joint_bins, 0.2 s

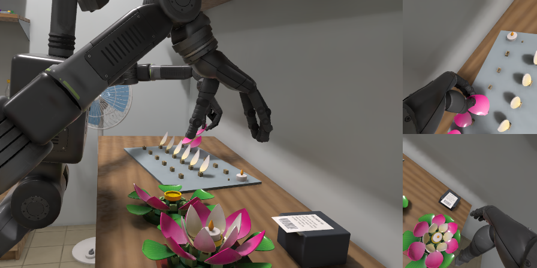R joints 130 99 -83 117 -87 95 -162, 329 -462 302, 0 0 -100, 100 0 0, 96, tips 15 -12 123, 21 106 124, 4 106 125, -13 107 122, -28 104 102. L joints 102 59 -93 80 91 -77 6, 535 386 145, -32 9 -94, -91 24 34, 0, tips 15 -40 124, 24 -53 125, 7 -53 125, -10 -42 56, -22 -42 51. Torso joints 244. Base. Camera 129 -1041 425, 26 94 -21, 97 -25 6

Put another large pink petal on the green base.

128 128 127 128 128 127 128 255 128 128 128 128 128 128 128 128 128 128 128 128 128 128 128 127 129 132 150 143 126 84 0 128 128 128 128 128 128 128 128 128 128 128 128 128 128 128 129 128 128 128
